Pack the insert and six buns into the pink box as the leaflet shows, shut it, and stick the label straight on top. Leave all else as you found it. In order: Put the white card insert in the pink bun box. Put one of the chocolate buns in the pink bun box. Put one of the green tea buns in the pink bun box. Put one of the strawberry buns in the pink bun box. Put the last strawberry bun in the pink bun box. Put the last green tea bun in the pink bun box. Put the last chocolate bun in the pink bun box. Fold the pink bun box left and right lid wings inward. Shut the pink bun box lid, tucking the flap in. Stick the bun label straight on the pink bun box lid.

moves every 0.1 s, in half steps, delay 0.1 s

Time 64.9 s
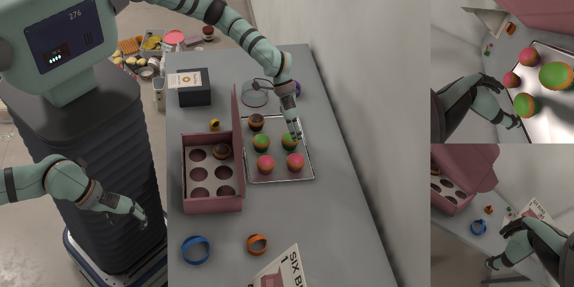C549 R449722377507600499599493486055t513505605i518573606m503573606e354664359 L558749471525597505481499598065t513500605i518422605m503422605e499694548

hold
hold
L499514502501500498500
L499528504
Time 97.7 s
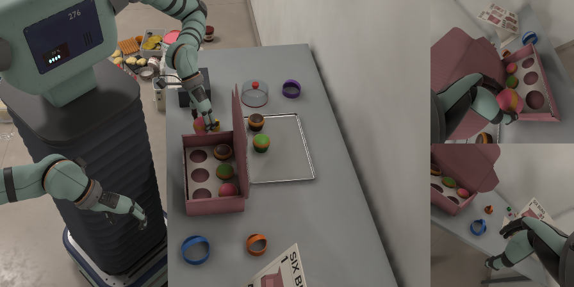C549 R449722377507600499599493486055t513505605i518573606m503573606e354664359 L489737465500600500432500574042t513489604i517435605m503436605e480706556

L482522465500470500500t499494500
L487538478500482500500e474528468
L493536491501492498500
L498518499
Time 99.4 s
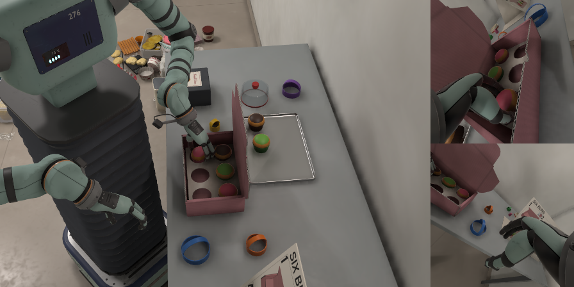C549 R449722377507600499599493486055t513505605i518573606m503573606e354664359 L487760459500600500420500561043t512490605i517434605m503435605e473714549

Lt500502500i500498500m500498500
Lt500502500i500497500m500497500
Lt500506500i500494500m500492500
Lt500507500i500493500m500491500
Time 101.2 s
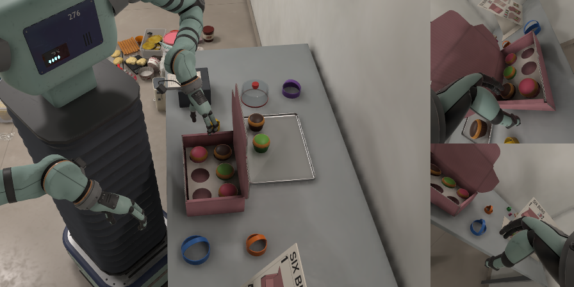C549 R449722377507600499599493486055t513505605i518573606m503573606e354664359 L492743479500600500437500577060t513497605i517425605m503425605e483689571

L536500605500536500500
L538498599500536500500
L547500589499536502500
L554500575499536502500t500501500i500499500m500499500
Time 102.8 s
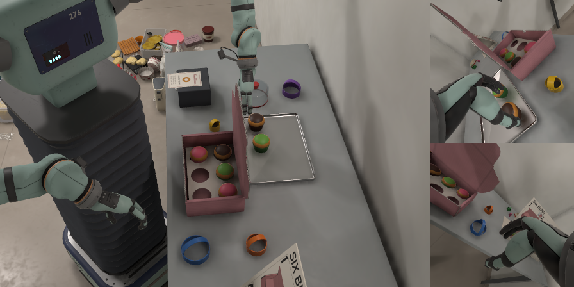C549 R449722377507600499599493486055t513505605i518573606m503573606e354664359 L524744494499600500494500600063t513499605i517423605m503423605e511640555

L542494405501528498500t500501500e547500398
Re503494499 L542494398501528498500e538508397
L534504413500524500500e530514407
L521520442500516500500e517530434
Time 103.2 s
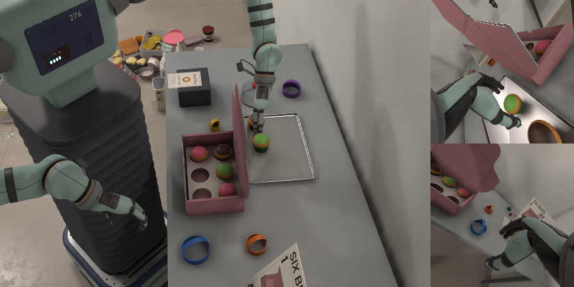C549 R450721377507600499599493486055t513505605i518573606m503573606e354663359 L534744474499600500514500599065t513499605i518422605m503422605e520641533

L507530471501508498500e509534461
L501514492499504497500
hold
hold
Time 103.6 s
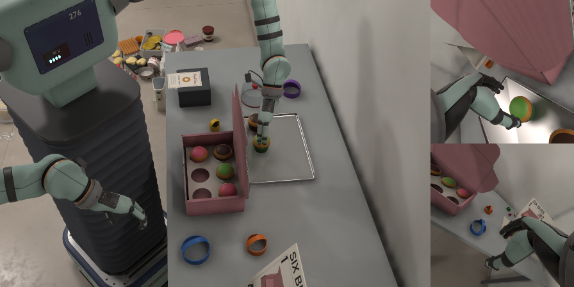C549 R449722377507600499599493486055t513505605i518573606m503573606e354663359 L535748470500600500519500598065t513500605i518422605m503422605e521645528

L498498499
L498504499
L499518502
L501530503
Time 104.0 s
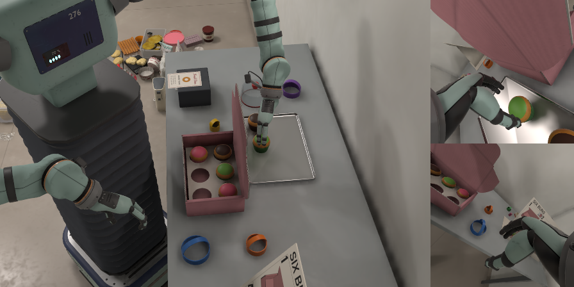C549 R449722377507600499599493486055t513505605i518573606m503573606e354664359 L535751470500600500519500598065t513500605i518422605m503422605e521647528

L501532503
L499530502t500496500i500505500m500505500
L499530502
L497522501t500496500i500505500
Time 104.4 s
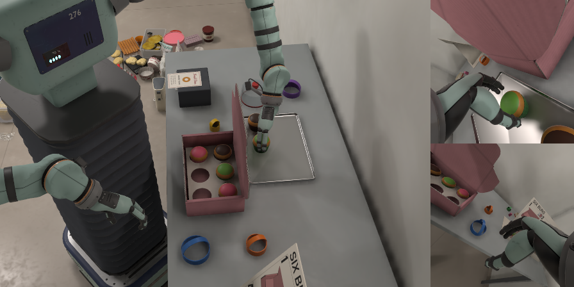C549 R449722377507600499599493486055t513505605i518573606m503573606e354664359 L536758470499600500519500598059t513497605i517426605m503425605e521654527

L497508501t500496500i500505500m500505500
Lt500496500i500505500m500505500
Lt500496500i500505500m500505500
Lt500501500i500501500m500505500
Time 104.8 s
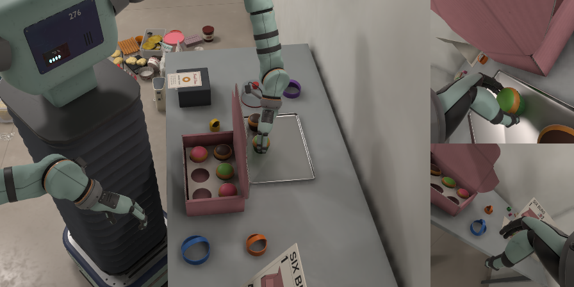C549 R449722377507600499599493486055t513505605i518573606m503573606e354664359 L536760470500600500519500598051t513494605i517430605m503431605e521655527

Lm500505500
Lm500505500
Lt500496500i500502500m501500500
Lt500491500i500505500m500500499
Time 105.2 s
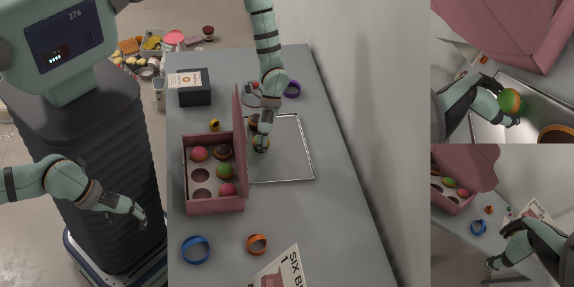C549 R449722377507600499599493486055t513505605i518573606m503573606e354664359 L536760470500600500519500598051t513496605i517430605m503434606e521655527

hold
Lt500492500m500503499
Li500505500
hold
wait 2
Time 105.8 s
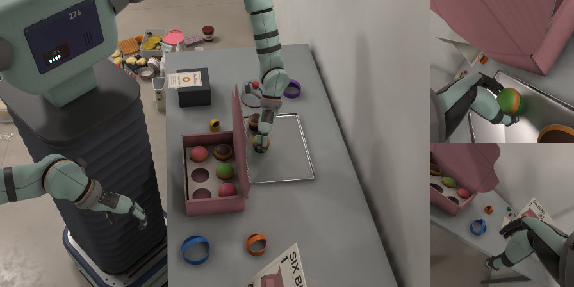C549 R449722377507600499599493486055t513505605i518573606m503573606e354664359 L536760470500600500519500598047t513493605i518432605m503434605e521655527

L497498501e496514516
Le492524531
Le491528533
Le491526529
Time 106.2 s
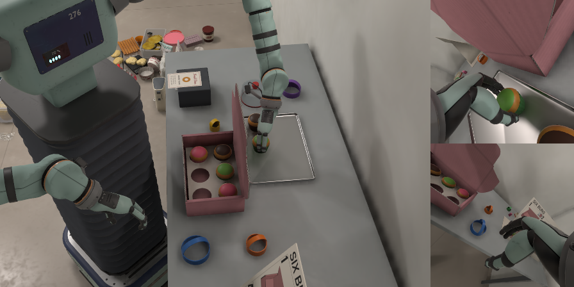C549 R449722377507600499599493486055t513505605i518573606m503573606e354664359 L535760470500600500519500598046t513492605i518433606m503434605e520659532

Lt500493500i500505500m500503500e490526526
L498496499e487530527
Le485534528
Le483536528
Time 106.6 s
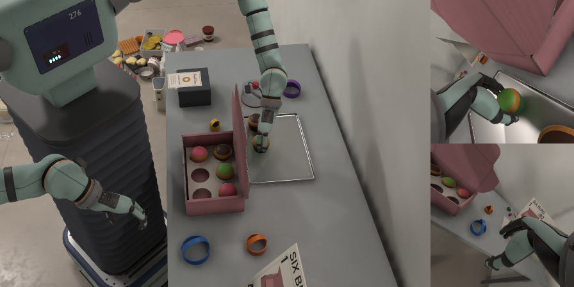C549 R449722377507600499599493486055t513505605i518573606m503573606e354664359 L536760470500600500519500598045t513492605i518434606m503435605e517665538

L497486501e485524526
L497464501e496490520
L496442505498498499500
L495420513
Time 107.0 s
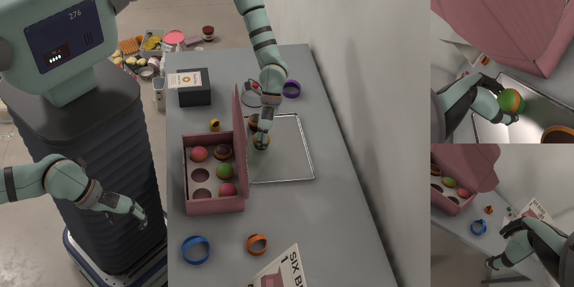C549 R449722377507600499599493486055t513505605i518573606m503573606e354664359 L535753471500600500518500598044t513491605i518434606m503435605e516664543

L486422535500494500500
L474448567500486500500t501493499i500505499m500503499
L467472590499482502500
L464484598499480502500
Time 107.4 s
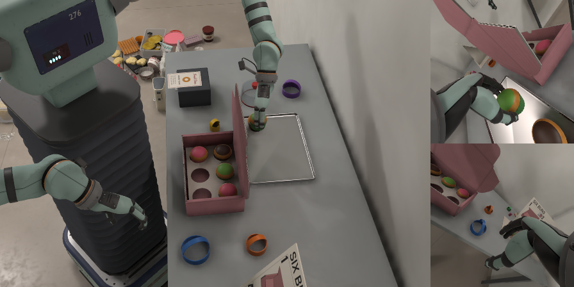C549 R449722377507600499599493486055t513505605i518573606m503573606e354664359 L531741483501600500509500600043t513491605i518434605m503436605e511650556

L459488598501480503500
L453486593501482503500
L449484575500486500500
L449484549
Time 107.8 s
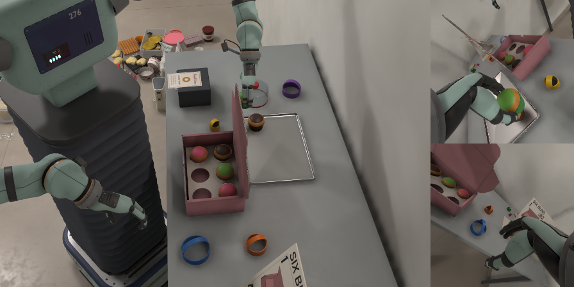C549 R449722377507600499599493486055t513505605i518573606m503573606e354664359 L522739501500600500496500600043t513491604i518435605m503436605e504641565

L452482530
L452482524499498502500
L449482504499496502500
L442484479500492500500e487500510
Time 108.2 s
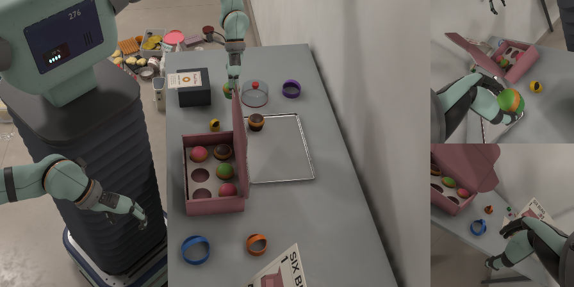C549 R449722377507600499599493486055t513505605i518573606m503573606e354664359 L512736507500600500493500600042t513491604i518435605m503436605e499633569

L439484463500488500500e485524522
L445488442500478500500
L456494420500470500500
L464500411499468502500
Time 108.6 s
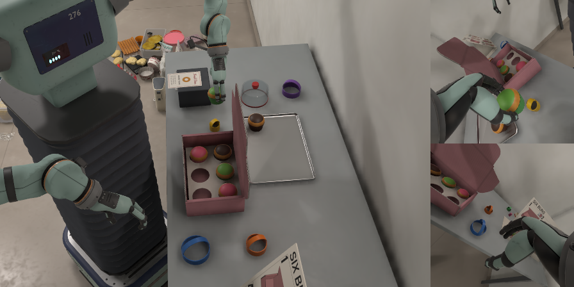C549 R449722377507600499599493486055t513505605i518573606m503573606e354664359 L500734494500600500477500597042t513490604i518435605m503436605e495646575

L473504410499468502500
L477504411498466499500
L477504411499466497500
L479504412501466498500
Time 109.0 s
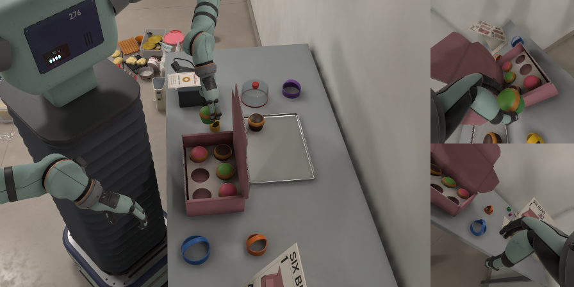C549 R450722377507600499599493486055t513505605i518573606m503573606e354664359 L495736474499600500454500589042t513490604i518435605m503436605e494681568

L479504412501466498500
L479504412501466498500
L478504414501466498500
L478508414499466497500
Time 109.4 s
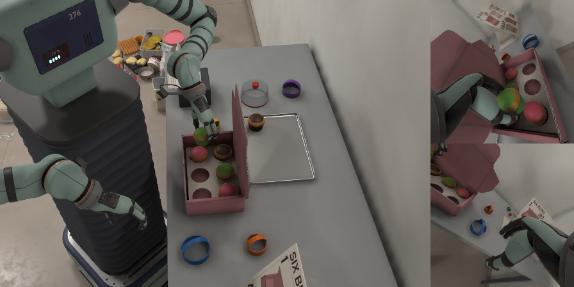C549 R449722377507600499599493486055t513505605i518573606m503573606e354664359 L490737454499600500433499574042t513490604i518435605m503436605e488707544

L479514421499468497500
L488528448501478498500e468532434
L494540476500488500500e489508474
L500528496
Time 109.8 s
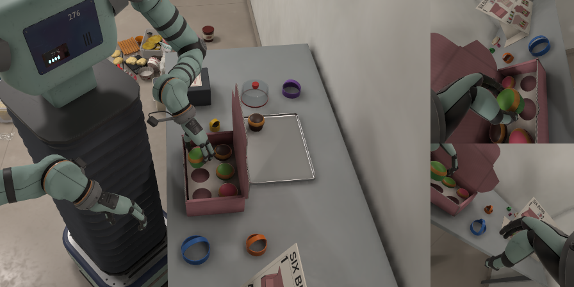C549 R449722377507600499599493486055t513505605i518573606m503573606e354664359 L487743441500600500421499561042t513490604i518435605m503436605e481715528

hold
hold
hold
L499498502
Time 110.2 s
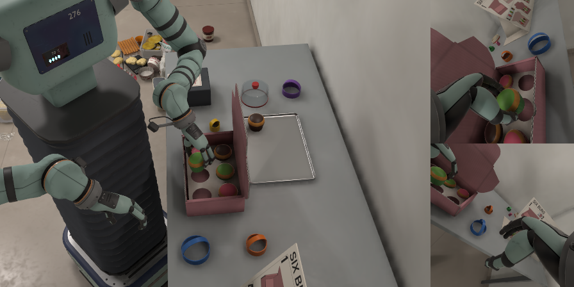C549 R449722377507600499599493486055t513505605i518573606m503573606e354664359 L488745441500600500421500561042t513490604i518435605m503436605e481715528

hold
hold
L500500504
hold
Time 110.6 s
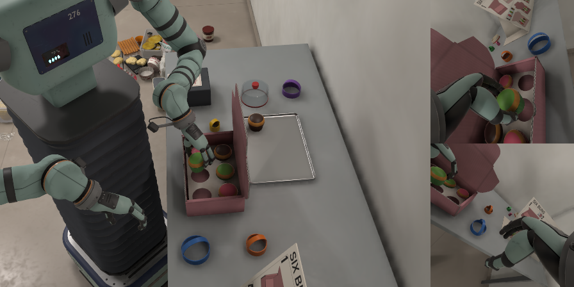C549 R449722377507600499599493486055t513505605i518573606m503573606e354664359 L488745441500600500421500561042t513490604i518435605m503436605e482715529

hold
hold
L503514499501500498500
L507532498501498498500
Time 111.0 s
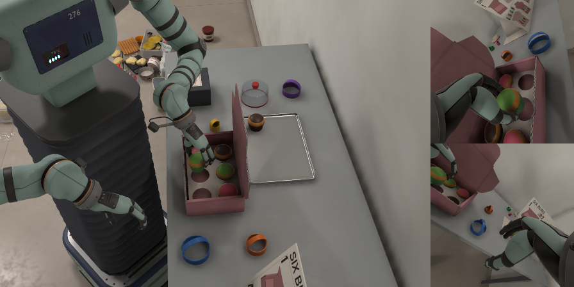C549 R449722377507600499599493486055t513505605i518573606m503573606e354664359 L488746441500600500421500561042t513490604i518435605m503436605e482715529

L506540500
L504540501
L501538503
L499532502
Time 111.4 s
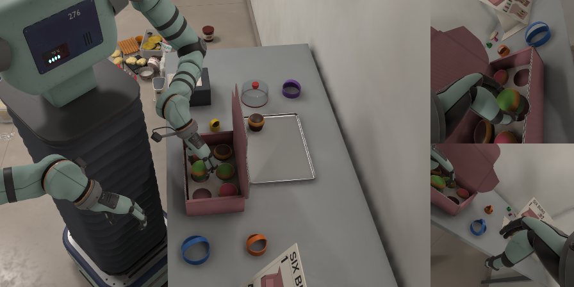C549 R449722377507600499599493486055t513505605i518573606m503573606e354664359 L489755441500600500420500560042t513490604i518435605m503436605e482715529

L501522503e509496499
L504514501t499495500i500503500m500501501
L504506501t500498500i500501500m500501500
Lt500501500i500499500m500499500
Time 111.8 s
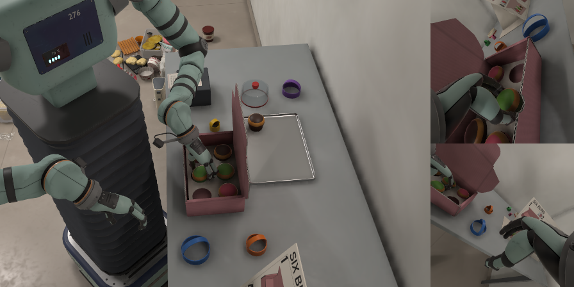C549 R449722377507600499599493486055t513505605i518573606m503573606e354664359 L490760441500600500420500560042t513490604i518435605m503436605e483715529

Lt500502500i500499500m500499499
L499496502t500502500i500498500m500498500
Lt500502500i500497500m500497500
Lt500505500i500493500m500492500
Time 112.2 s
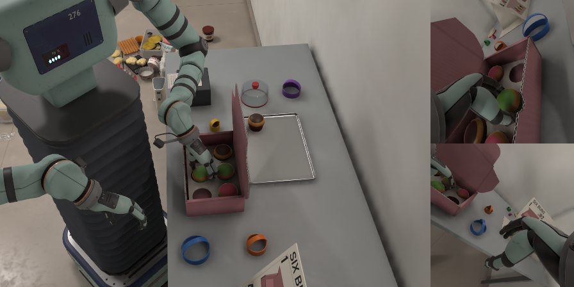C549 R449722377507600499599493486055t513505605i518573606m503573606e354664359 L490760441500600500420500560047t513493604i518432605m503434605e483714529

Lt500506500i500492500m500491500
hold
Lm500496500
Lt500499500
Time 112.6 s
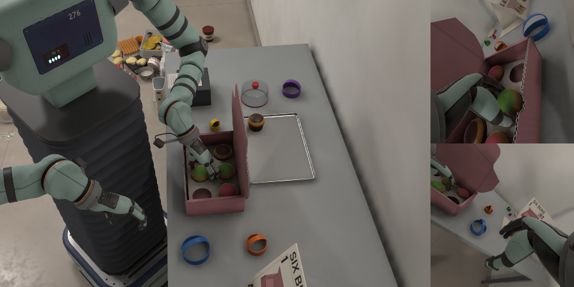C549 R449722377507600499599493486055t513505605i518573606m503573606e354664359 L490760441500600500420500560061t513498604i518425605m503425605e483714529

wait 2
L499472502
L497444503
L494426515500504500500
L494422532500508500500e510490523
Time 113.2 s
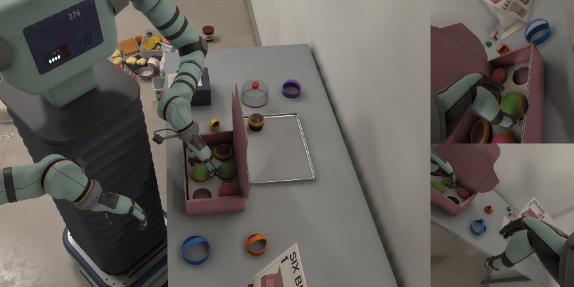C549 R449722377507600499599493486055t513505605i518573606m503573606e354664359 L489752441500600500421500561060t513497604i518425605m503425605e482714530

L503448563501516498500e527468562
L514480591501524498500e539440603
L519496604500526500500
L520500609499528502500
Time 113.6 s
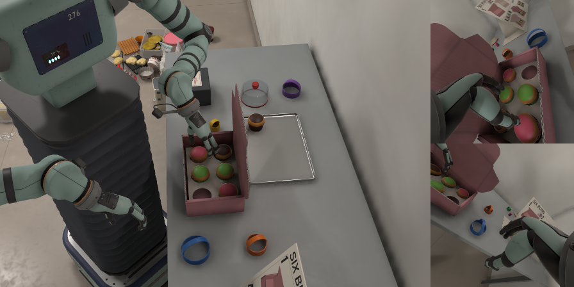C549 R449722377507600499599493486055t513505605i518573606m503573606e354664359 L491743456501600500430501571060t513497604i518425605m503425605e489703550

L518500608502528501500
L518500606502528501500t500501500i500499500m500499500
L519500604500528500500
L519500604500528500500
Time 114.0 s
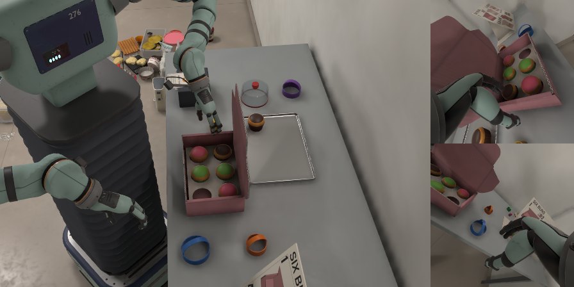C549 R449722377507600499599493486055t513505605i518573606m503573606e354664359 L494744477501600500444500583060t513497604i518424605m503425605e492683568

L524502604500526500500
L534504595499526502500i500499500m500499500
L553512568501524503500
L572518537502518501500t500501500m500499500
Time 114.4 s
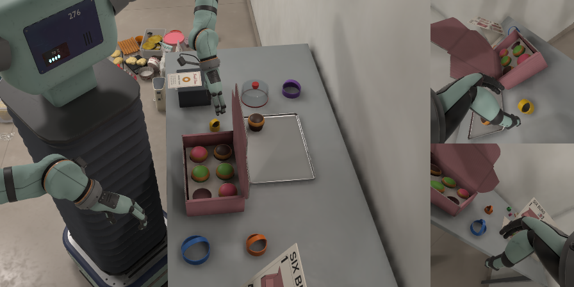C549 R449722377507600499599493486055t513505605i518573606m503573606e354664359 L501745501501600500465501594062t513498604i518423605m503424605e494651577

L584512499500512500500
L586500472500508500500t500502500i500499500m500499500
L574490465500506500500t500501500
L556484468500506500500
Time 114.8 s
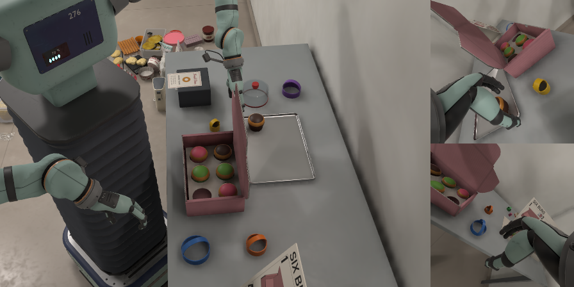C549 R449722377507600499599493486055t513505605i518573606m503573606e354664359 L520747500500600500474500596064t513499604i518423605m503423605e503647567

L548482471500506500500
L542488476500506500500
L535508482501504498500
L522520487
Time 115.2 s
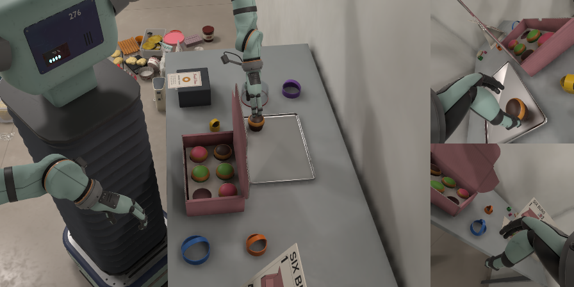C549 R449722377507600499599493486055t513505605i518573606m503573606e354664359 L531746494500600499478501598064t513499604i518422605m503422605e511643556

L509512495
L500500500500502500500
hold
hold
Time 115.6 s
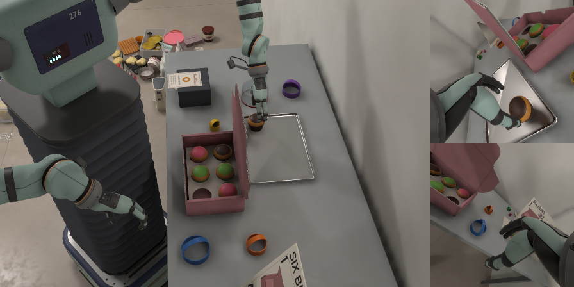C549 R449722377507600499599493486055t513505605i518573606m503573606e354664359 L533748493500600499479501598064t513499604i518422605m503422605e512644554

hold
hold
hold
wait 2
L497514501
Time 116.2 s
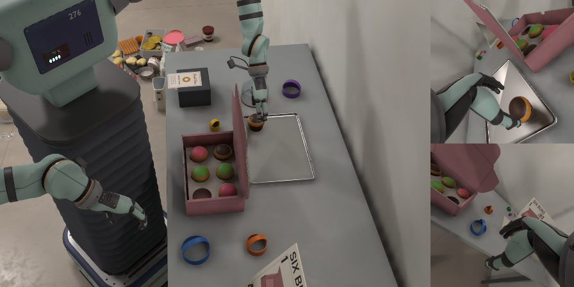C549 R449722377507600499599493486055t513505605i518573606m503573606e354664359 L533748493500600500479501598064t513499604i518422605m503422605e512645554

L497528501502498501500
L499532502
L500532500t500497500i500502500m500503500
L500530500t500495500i500504500m500505500
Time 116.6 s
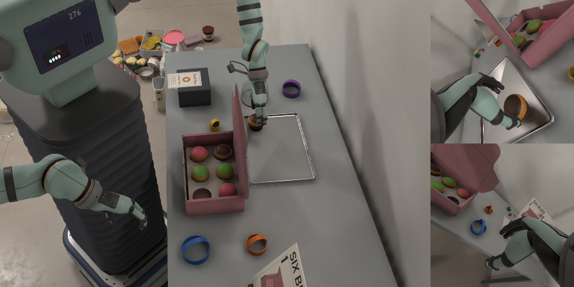C549 R449722377507600499599493486055t513505605i518573606m503573606e354664359 L533755493500600500478500598064t513499604i518422605m503422605e513651553

L497526501t500495500i500504500m500505500
L497514501t500495500i500505500m500505500
Lt500495500i500505500m500505500
Lt500495500m500505500
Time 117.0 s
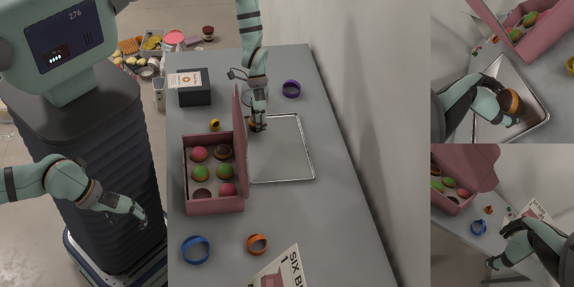C549 R449722377507600499599493486055t513505605i518573606m503573606e354664359 L533760493500600500478500598053t513494604i518427605m503428605e513655552

Lt499500500i500505500m500505500
Lt500497500i500501500m501500500
Lt500492500i500503500m500501500
hold
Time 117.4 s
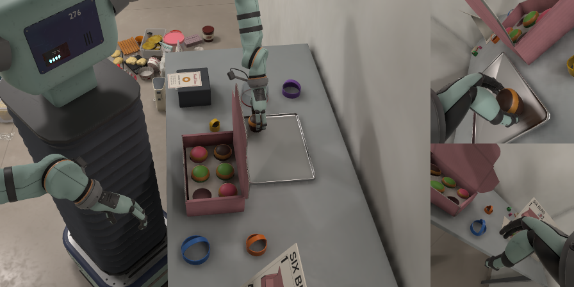C549 R449722377507600499599493486055t513505605i518573606m503573606e354664359 L533760493500600500478500598051t513494604i518430605m503431605e513655552

Lt500492500i500504500m500502500
Lm500503500
Li500505500
hold
hold
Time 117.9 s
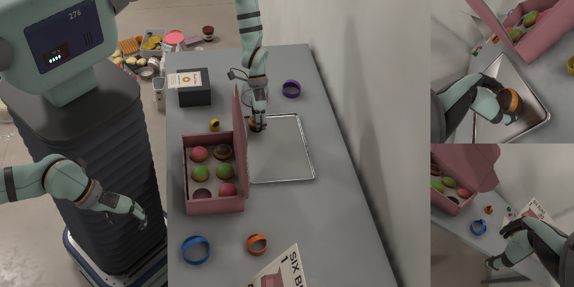C549 R449722377507600499599493486055t513505605i518573606m503573606e354664359 L533760493500600500478500598047t513491605i518431606m503431605e513655552

L497474501t501493499m500503499
L495446502
L486426508
L473420513
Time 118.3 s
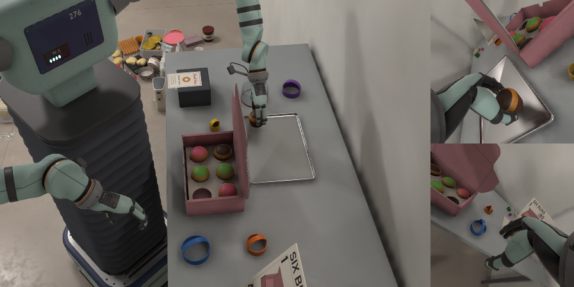C549 R450722377507600499599493486055t513505605i518573606m503573606e354664359 L532750494500600500478500598046t513490604i518431606m504432605e512646555

L459446523500498500500
L448480529
L446494534499498502500
L444492534499500502500t500493500i499506499m500504500
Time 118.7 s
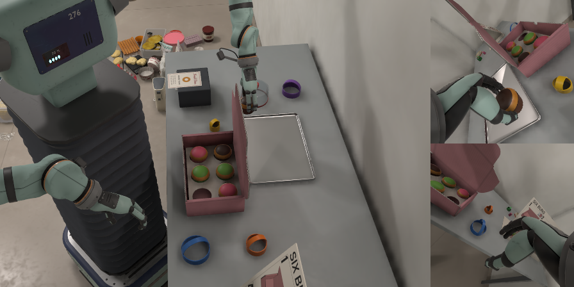C549 R449722377507600499599493486055t513505605i518573606m503573606e354664359 L522743499500600500477500597045t513489604i518431606m504432605e505642565

L443486531500504500500
L441480530500506500500
L435472517500508500500
L430460498500508500500
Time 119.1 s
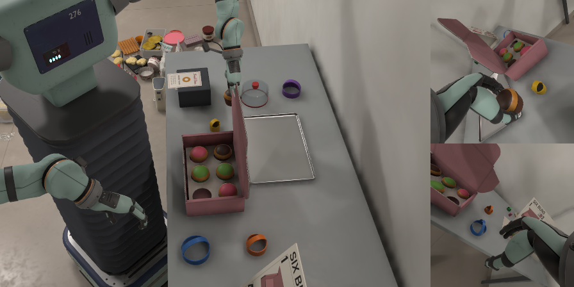C549 R449722377507600499599493486055t513505605i518573606m503573606e354664359 L510739505500600501481499598044t513489605i517433605m503433605e498638572

L436458473498502499500
L455474446498490499500
L472488429499480502500
L478496414499474502500
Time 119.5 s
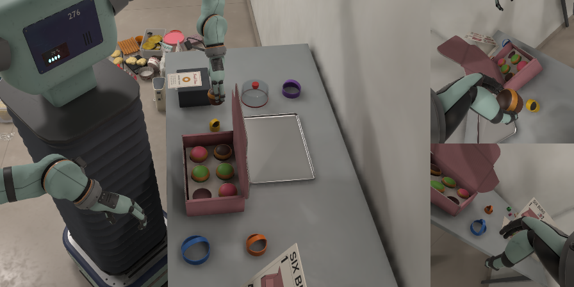C549 R449722377507600499599493486055t513505605i518573606m503573606e354664359 L500734494501600500474500597043t513489605i517433605m503433605e497644574

L480502404500470500500
L481502400500466500500
L482502398500466500500
L483502396501466498500
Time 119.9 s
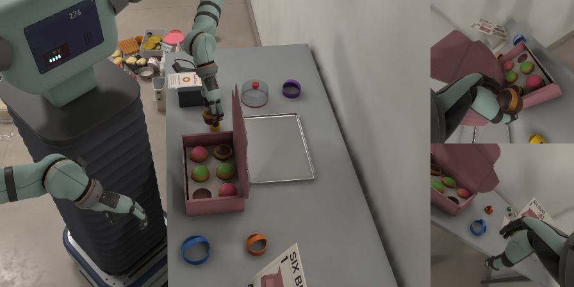C549 R450722377507600499599493486055t513505605i518573606m503573606e354664359 L497735475499600500455499589043t513489605i517433605m503434605e498670569

L483502396501466498500
L482502398499464497500i501503500
L484504399499464497500
L484504399498464499500
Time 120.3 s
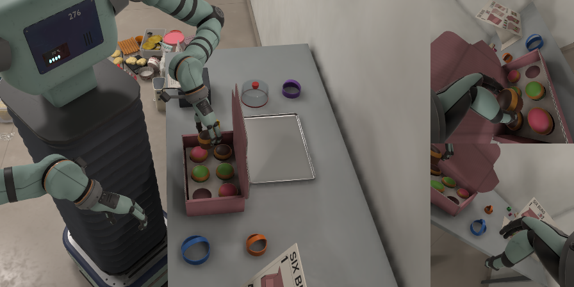C549 R449722377507600499599493486055t513505605i518573606m503573606e354664359 L493736449500600501431499572043t513489605i518433605m503434605e494704538

L483504401500466500500
L484508404501466498500
L485512408499466497500
L490526434499474497500
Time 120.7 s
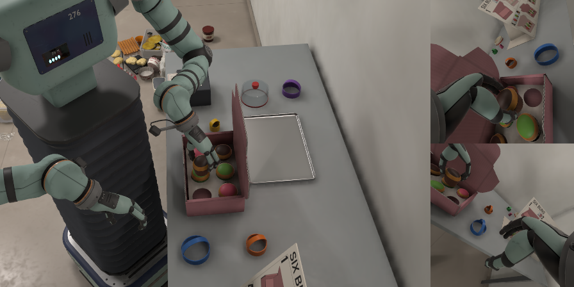C549 R449722377507600499599493486055t513505605i518573606m503573606e354664359 L490738430499600501417499555043t513488605i518433605m503433605e486713516

L495542468499486497500e491500468
L500534494
L505514504
L504502506
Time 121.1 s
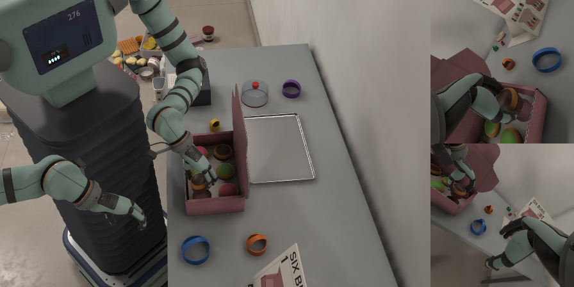C549 R449722377507600499599493486055t513505605i518573606m503573606e354664359 L489744422500600500412500547043t513488605i518433605m503433605e482714506

hold
hold
hold
hold
